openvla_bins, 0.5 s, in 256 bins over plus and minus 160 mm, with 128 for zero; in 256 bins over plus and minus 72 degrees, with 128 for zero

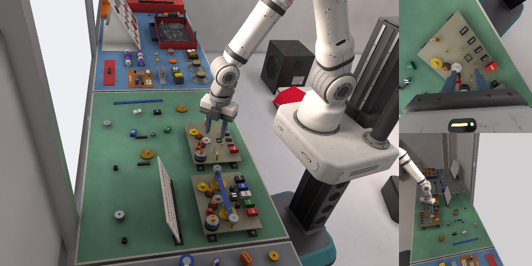R 52 -4 1043, -9 77 63, 91 32 -26, 41. Base. Camera 730, 10 -77 -63

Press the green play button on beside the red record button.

75 109 147 122 175 167 96 128 128 128
